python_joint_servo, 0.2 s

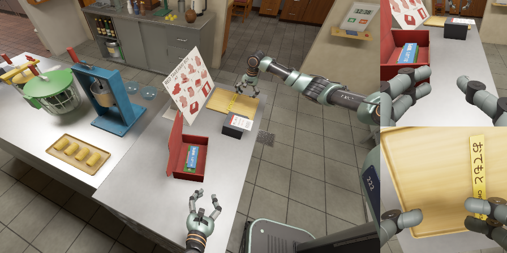R joints 26 58 62 51 -99 -7, 455 -655 91, 1 0 -100, 96 -28 0, 44, tips 0 -31 129, 12 30 131, -12 30 130. L joints 25 -1 77 71 -94 11, 549 6 117, -1 -95 -31, -100 1 0, 30, tips 0 25 146, 12 -23 146, -12 -22 147. Torso joints 737. Base. Camera 538 243 796, 19 -62 -76, -96 -27 -1
right.servo_j([0.448, 1.008, 1.085, 0.887, -1.723, -0.126])
right.gripper.move(0.044)
right.move_thumb(0.000, -0.031, 0.129)
right.move_index(0.012, 0.030, 0.131)
right.move_middle(-0.012, 0.030, 0.130)
left.servo_j([0.435, -0.024, 1.337, 1.236, -1.633, 0.184])
left.gripper.move(0.030)
left.move_thumb(0.000, 0.025, 0.146)
left.move_index(0.012, -0.023, 0.146)
left.move_middle(-0.012, -0.022, 0.147)
torso.move(0.737)
base.move(0.000, 0.000, 0.000)

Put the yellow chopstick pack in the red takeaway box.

right.servo_j([0.452, 1.008, 1.068, 0.887, -1.716, -0.139])
right.move_index(0.012, 0.029, 0.131)
right.move_middle(-0.012, 0.029, 0.130)
left.servo_j([0.432, -0.032, 1.347, 1.225, -1.634, 0.189])
left.move_thumb(0.000, 0.025, 0.145)
left.move_middle(-0.012, -0.023, 0.147)
base.move(-0.008, -0.030, 0.052)
